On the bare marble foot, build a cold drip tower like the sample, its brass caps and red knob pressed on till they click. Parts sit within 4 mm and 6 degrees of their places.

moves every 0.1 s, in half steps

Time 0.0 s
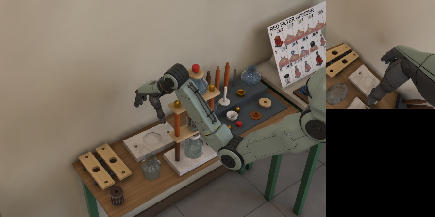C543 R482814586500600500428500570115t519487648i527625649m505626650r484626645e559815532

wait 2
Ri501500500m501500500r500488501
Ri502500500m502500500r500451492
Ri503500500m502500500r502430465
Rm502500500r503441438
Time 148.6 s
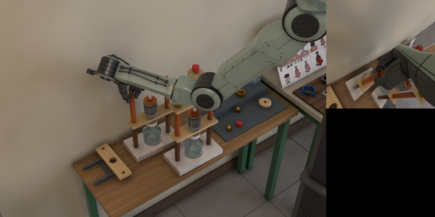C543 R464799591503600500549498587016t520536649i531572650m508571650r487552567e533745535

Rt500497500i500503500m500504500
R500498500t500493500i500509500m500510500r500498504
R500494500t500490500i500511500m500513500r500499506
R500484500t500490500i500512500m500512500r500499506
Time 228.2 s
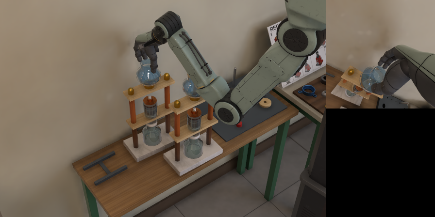C543 R481767601500600502449499586066t519514649i531598650m508599650r486549573e554767541

R502462501500502500500t500499500i500501500r500499507
R508448503500506500500r500500505
R534474515498512499500
R564512528498516499500
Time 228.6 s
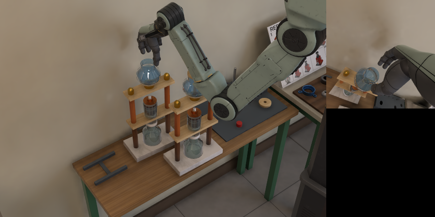C543 R486760603500600501454499589066t519514648i531598650m508599650r486548579e551765544

R579542535500520500500
R579554535500522500500
R577560534500524500500
R575562534500526500500
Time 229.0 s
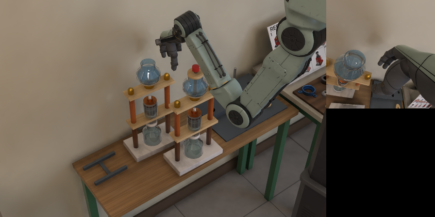C543 R503772611499600501471499596066t519514648i531598650m508599650r486548579e563771540

R575562534500526500500
R576562535501526498500
R576562535501528498500
R576562532500528500500
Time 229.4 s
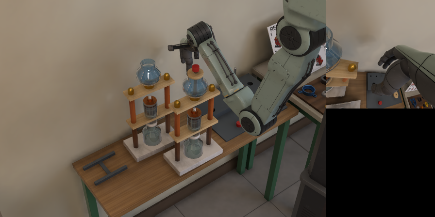C543 R520786619500600500491500600066t519514648i531598650m508599650r486548579e574775535

R576560532500528500500
R575560534501528498500
R575562534501528498500
R576562535501526498500
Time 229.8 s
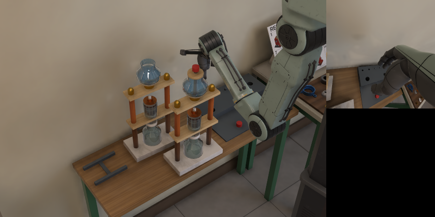C543 R537800627500600500512500599066t519514648i531598650m508599650r486548579e581776530

R576560535501526498500
R575560534500524500500
R576562532500522500500
R577562534501520498500
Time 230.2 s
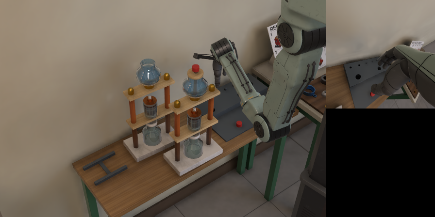C543 R555814634499600499530501595066t519514648i531598650m508599650r486548579e585777529

R576560535501516498500
R573560536501512498500
R573560536
R576560535
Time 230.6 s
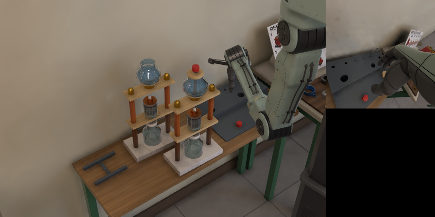C543 R572827642500600499537501593066t519514648i531598650m508599650r486548579e587777530

R576560535
R576560535
R576560535
R575560537
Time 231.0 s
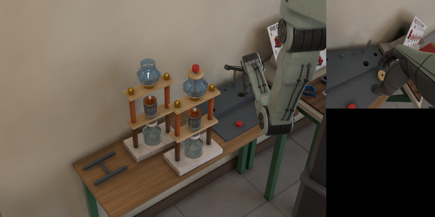C543 R589841649500600499537501593066t519514648i531598650m508599650r486548579e589776534

R575558537
R576560535
R573560536
R567560534
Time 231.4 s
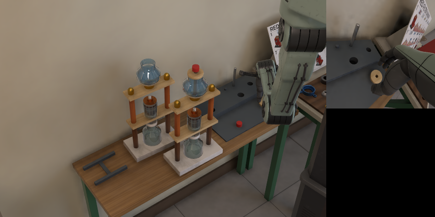C543 R605855657500600499537501593066t519514648i531598650m508599650r486549579e592774544

R547556523
R523548513
R506528505
hold
